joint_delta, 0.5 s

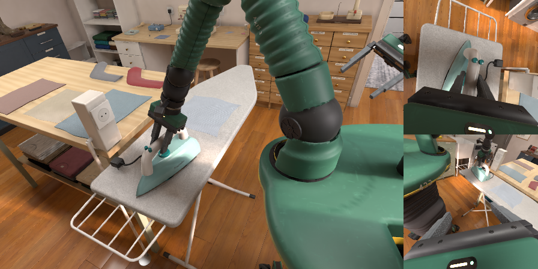R joints 15 31 13 108 44 74 16, 410 -29 1118, -27 77 -58, 76 54 36, 110. L joints 42 27 -16 124 -42 17 139, 229 596 998, -11 40 -91, 44 84 32, 32. Torso joints 727. Base. Camera -333 318 1505, 76 18 -62, 14 -98 -11

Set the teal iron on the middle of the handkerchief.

R501501499499499501499500 L487495512487515526501468 B500500500
